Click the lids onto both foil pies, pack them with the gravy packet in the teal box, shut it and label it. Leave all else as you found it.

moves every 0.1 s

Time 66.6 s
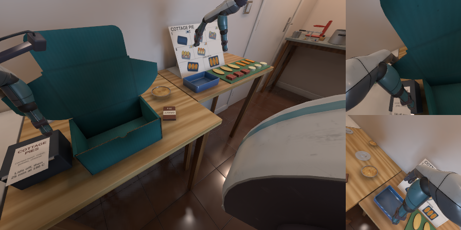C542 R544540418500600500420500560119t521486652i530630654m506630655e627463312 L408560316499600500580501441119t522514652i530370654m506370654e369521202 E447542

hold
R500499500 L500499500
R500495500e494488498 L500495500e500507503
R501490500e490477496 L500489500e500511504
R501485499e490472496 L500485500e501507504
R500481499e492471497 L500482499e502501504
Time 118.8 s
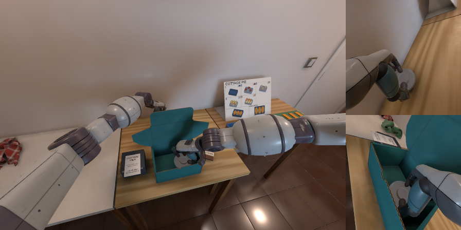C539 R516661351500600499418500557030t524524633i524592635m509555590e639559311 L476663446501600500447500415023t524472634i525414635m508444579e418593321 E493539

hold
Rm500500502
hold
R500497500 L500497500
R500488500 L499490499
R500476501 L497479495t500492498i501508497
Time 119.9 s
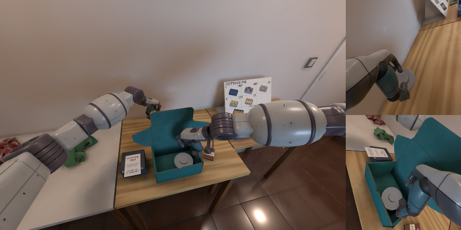C539 R521636348499600500425499566029t524524633i524592635m509555593e648548304 L466646428500600501446501416023t524472634i525414635m508444578e395591311 E493539

R533493486499518500500 L478480455499501499500t501491497i502510496
R534500487500519499500 L477479455t501490497
R533503490500520499500 L477481455498501500500
R531505496500520499500 L476480455
R529506502500519499500 L476480455498501499500
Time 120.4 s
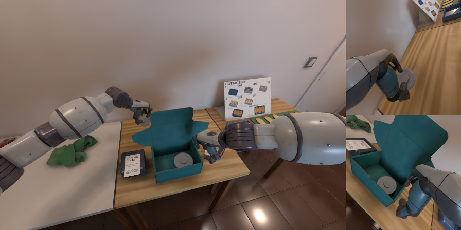C539 R538636344499600499453500588029t524524633i524592635m509555593e658551288 L454635404500600501446501416023t524471634i526414635m508444579e371589294 E493539

R528507508500519499500e507501488 L476481455e464487467
R528508513500519499500e504500493 L476480456
R527508516500519500500 L477479456499501500500
R526509518500520500500 L477480455
R525508519500520499500 L476479455498502500500
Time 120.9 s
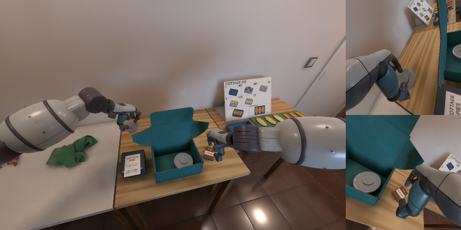C539 R553640351499600499487501599029t524524633i524592635m509555593e661552283 L441624380500600501445501417023t524471634i526414635m508444579e352582275 E493539

R522509520501519498500 L476480455
R515511521501519499500 L477481455
R507513522500519499500e486505524 L481481454
R498514524500519499500e479507534 L487482453
R492514524501518499500e476509536 L498485452499498499500
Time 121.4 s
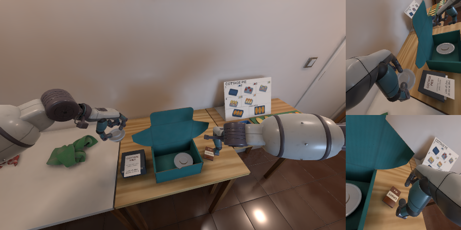C539 R558646363499600499522501597029t524524633i524592635m509555593e655555292 L432614356500600501444501417023t524471634i526414635m508444579e339572254 E493539

R489514520500514499500 L513492453499497500500
R490509514500509499500 L528495459499496500500
R495506506500505499500 L540503467498495500500e505507511
L547508476499494500500e512516525
L550510482499494500500e518523535
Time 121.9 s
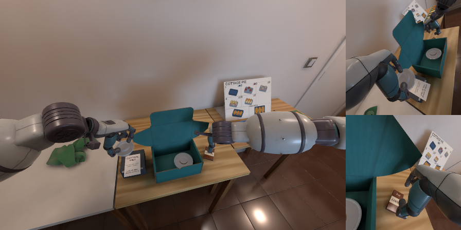C539 R555649367500600499534501594029t524524633i524592635m509555593e648558302 L450615338500600500453500412023t524471634i526414635m508444579e339573253 E493539

R500500501 L551512487499495500500e525529541
L551513492500495500500e531532545
L550514499500496500500e536532546
L549518508500497501500e540531546
L546518517500497501500e541527542
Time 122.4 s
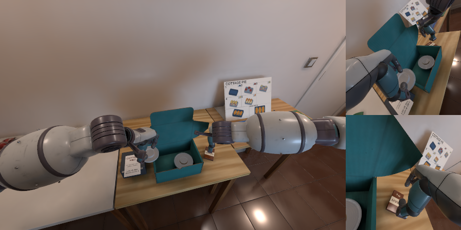C539 R555649367500600500534500594029t524524633i524592635m509555593e648558302 L477623337500600500460500408023t524472634i526414635m508444579e356589276 E493539

L541518524e538522535
L532517525e531517527
L521512521
L511507514
L504502507
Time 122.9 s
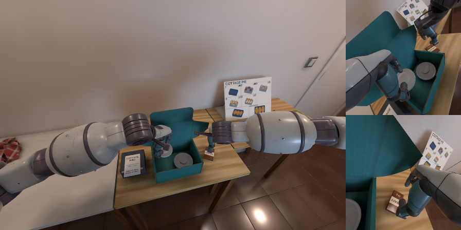C539 R555649367500600500534500594029t524524633i524592635m509555593e648558302 L490629348499600499461499408023t524471634i526414635m508444579e371597289 E493539

hold
hold
hold
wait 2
L500499500
L500498501
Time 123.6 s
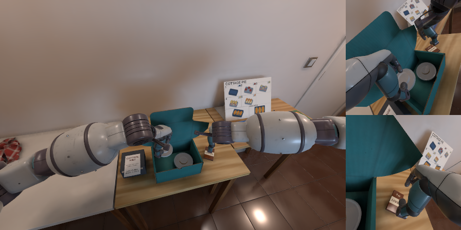C539 R555649367500600500534500594029t524524633i524592635m509555593e648558302 L490629348500600500461500408023t524471634i526414635m508444579e371598289 E493539

hold
hold
hold
L500507500
L500515501
